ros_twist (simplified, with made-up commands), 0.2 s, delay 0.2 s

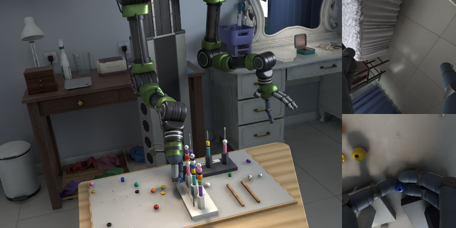R 479 -370 12, 0 0 -100, -77 64 0, 7, tips 0 -14 129, 12 7 130, -12 13 131. L 438 224 68, 66 0 -76, -75 6 -65, 126, tips 0 75 145, 12 -74 147, -12 -74 147. Base. Camera 1346 -957 670, -77 52 -37, 59 81 -9

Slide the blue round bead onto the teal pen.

right_twist: {linear: {x: 0.002, y: 0.003, z: 0.109}, angular: {x: 0.00, y: 0.01, z: 0.07}}
right_gripper: {position: 0.000}
right_thumb: {thumb_x: 0.000, thumb_y: 0.000, thumb_z: 0.000}
right_index: {index_x: 0.000, index_y: 0.000, index_z: 0.000}
right_middle: {middle_x: 0.000, middle_y: -0.005, middle_z: -0.001}
left_twist: {linear: {x: 0.000, y: 0.000, z: 0.000}, angular: {x: 0.00, y: 0.00, z: 0.00}}
left_gripper: {position: 0.126}
left_thumb: {thumb_x: 0.000, thumb_y: 0.000, thumb_z: 0.000}
left_index: {index_x: 0.000, index_y: 0.000, index_z: 0.000}
left_middle: {middle_x: 0.000, middle_y: 0.000, middle_z: 0.000}
cmd_vel: {linear: {x: 0.000, y: 0.000}, angular: {z: 0.00}}
